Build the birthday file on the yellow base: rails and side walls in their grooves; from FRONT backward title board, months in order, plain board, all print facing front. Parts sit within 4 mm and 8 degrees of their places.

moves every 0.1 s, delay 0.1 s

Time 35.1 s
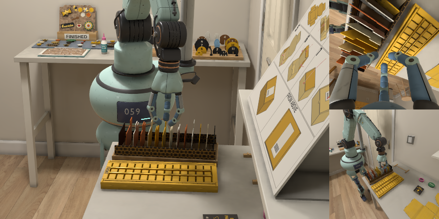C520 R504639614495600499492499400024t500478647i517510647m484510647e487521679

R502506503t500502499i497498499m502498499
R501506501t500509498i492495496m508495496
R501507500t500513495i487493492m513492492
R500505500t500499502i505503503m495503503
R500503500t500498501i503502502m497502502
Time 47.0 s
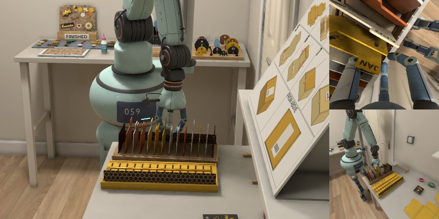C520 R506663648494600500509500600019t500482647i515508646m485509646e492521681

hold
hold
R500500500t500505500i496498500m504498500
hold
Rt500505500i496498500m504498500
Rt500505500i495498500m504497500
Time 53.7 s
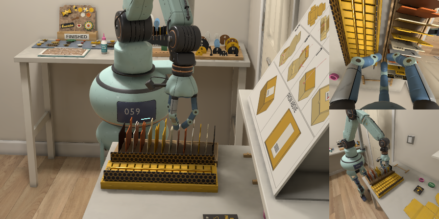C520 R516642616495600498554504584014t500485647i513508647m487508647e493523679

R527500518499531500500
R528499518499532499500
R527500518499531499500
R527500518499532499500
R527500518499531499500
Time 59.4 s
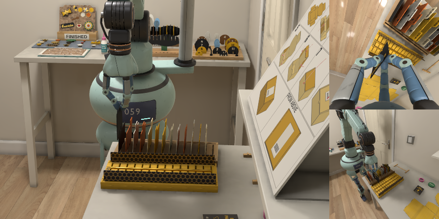C520 R470626600500600500600500496000t500491646i506504646m495504646e473520678

R489541494
R496532499
R499520501
hold
hold
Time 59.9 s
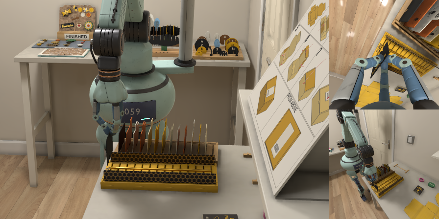C520 R466642598500600500600500496000t500491646i506504646m495504646e470528670

hold
hold
R500507500499500500500
R500514500497500500500
R500520500
R500520500
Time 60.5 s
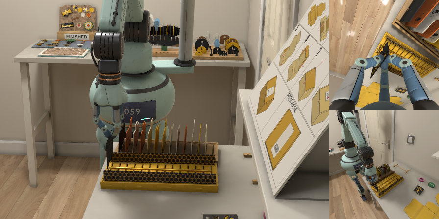C520 R466645598500600498600500496000t500491646i506504646m495504646e470529669

R501516499
R501511500
R500509500
R500508500
hold
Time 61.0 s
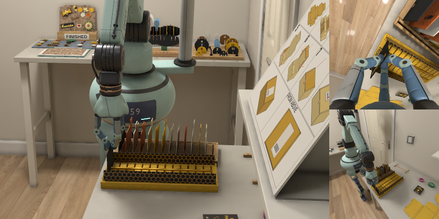C520 R466653598500600497600500496000t500491646i506504646m495504646e469533666

R500501500
Rt500517491
hold
Rt500513493i486491490m515491490
Rt500504498i495497497m505497497
Rt500499500i501500500m499500500
Rt500497500i503501500m497501500
Rt500495500i504502500m496502500
Rt500495499i505502500m495502500
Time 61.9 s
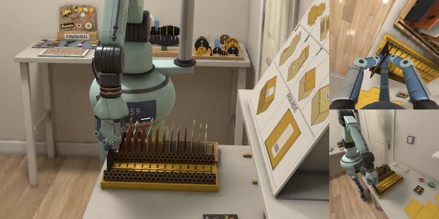C520 R466654598500600497600500496004t500489647i508505646m493505646e469533665

Rm495502500
Rt500499500m497501501
R500498500
R500490500i501500500
R501481502m499500500
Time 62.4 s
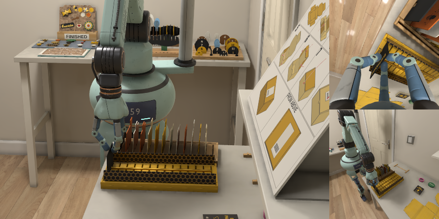C520 R466654598500600497600500496013t500485647i512507646m488507647e469533665

R509474510
R519473520501501501500
R529482530
R535494536501501501500
R537500538501501501500
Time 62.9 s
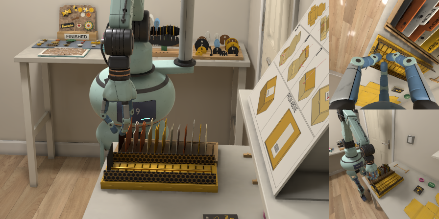C520 R475642608499600497600501495014t500485647i513507646m487507647e475521677

R538500539501502501500
R538500539502502502500
R537500538
R537500538502501501500
R534500535501501501500
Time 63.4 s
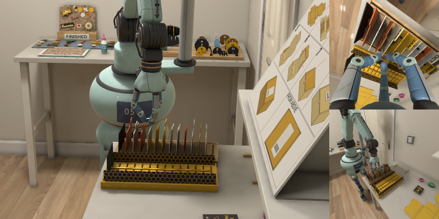C520 R493642628496600499600504492014t500485647i513507646m487507647e482515686

R526502526
R516504516501500500500
R508503507
R502501502
hold
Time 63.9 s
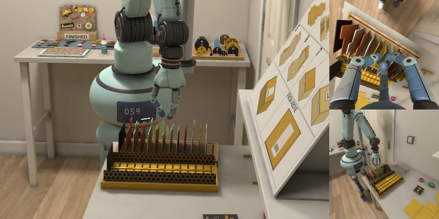C520 R505643640495600500599505491014t500485647i513507646m487507647e487513691

hold
R500506500500501500500
R499512500
R499514500
R499512499
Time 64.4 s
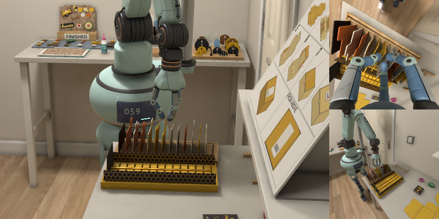C520 R505647640495600500599505490014t500485647i513507646m487507647e487515689

R500507500
hold
R500500500
hold
Rt500505500i496498501m505498500
hold
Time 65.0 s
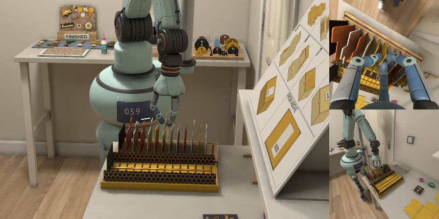C520 R504649640495600500599505491014t500485647i513507646m487507647e488516687

Rt500505500i496498500m505497500
Rt500505500i494497500m505497500
Rt500501500m505497500
Rt500502499i498498499m502498499
Rt500508496i492494494m508494494
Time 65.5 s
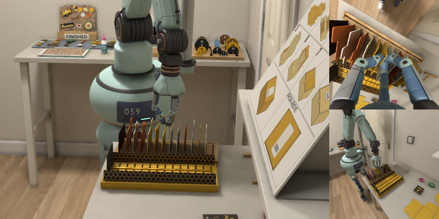C520 R504649640495600500599505491003t500490648i508505648m492505648e488516687

Rt500515492i485490489m515490489
R500499500t500518489i481488485m519488485
R501492500t500517490
R501482500t500517490i482488486m518488486
R501469500t500516491
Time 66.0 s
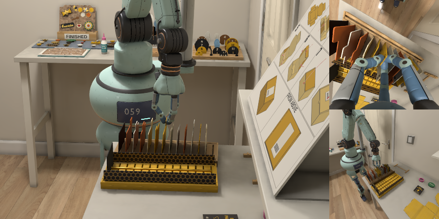C520 R505648640495600500599505491000t500492646i506504646m494504646e487515688

R501458499
R497453494
R491455487501500499500
R481464476501499499500
R472476468500499499500
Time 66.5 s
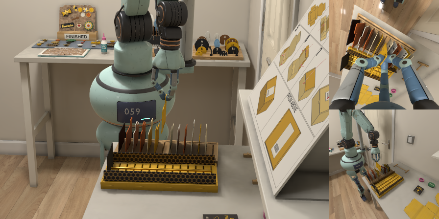C520 R503626637495600500599505491000t500492646i506504646m494504646e482508700

R467489463500499499500
R465496461500499499500i483487487m517487487
R465500461499498499500
R464502461499498499500
R466508463499499499500
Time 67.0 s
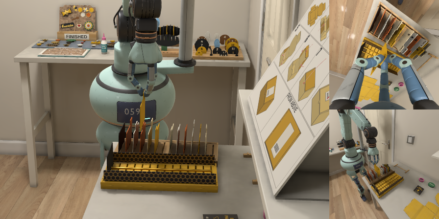C520 R485620615498600500600502494000t500492646i506504646m494504646e476513688

R469517465499499499500
R475530472499499499500
R484538482
R493533491
R498524497
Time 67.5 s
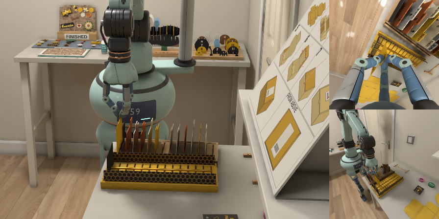C520 R472632601500600500600500495000t500492646i506504646m494504646e472523675

R500513500
hold
hold
hold
R499507500499500501500t500517490i484486487m516486487
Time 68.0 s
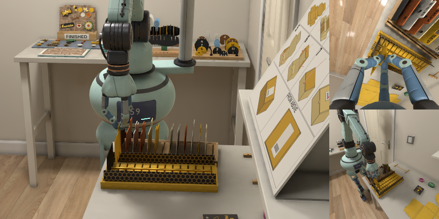C520 R471638600500600499600500495000t500492646i506504646m494504646e472526672

R499514500498500501500
R500518500
R500519500
R500516500
R500511500
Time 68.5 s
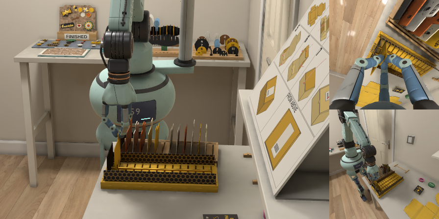C520 R471645600499600498600501495000t500492646i506504646m494504646e472528670

R500509500
R500507500
R500504500
hold
hold
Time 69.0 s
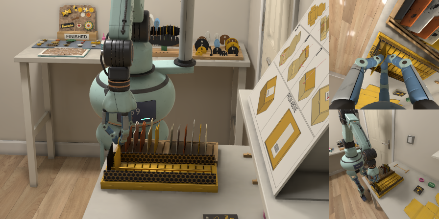C520 R471650600499600498600501495000t500492646i506504646m494504646e472530668

Rt500513493i488489491m512489491
Rt500505498i496496497m504496497
Rt500499500i501500500m499500500
Rt500497500i503502500m497502500
Rt500495500i504502500m496502500
Rt500495499i506503500m494503500
hold
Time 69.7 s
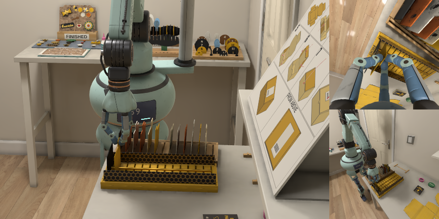C520 R471650600499600498600501495007t500487647i509506646m491506646e472530668

hold
R500498500t500500501
R500491500t500501500
R501483503t500501500
R505482517
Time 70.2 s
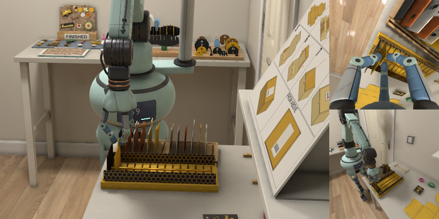C520 R471647600499600498600501495015t500485647i513508646m487508646e472528670

R510487532501501501500
R514493543501502502500
R517498549502502502500
R516500548502502501500
R515500545501502501500
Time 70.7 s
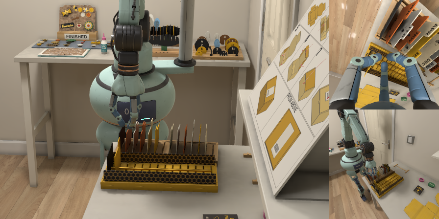C520 R477642618497600498600503493014t500485646i513508646m487508646e475518681

R511502535501501501500
R507503522
R504503509
R501501502
hold
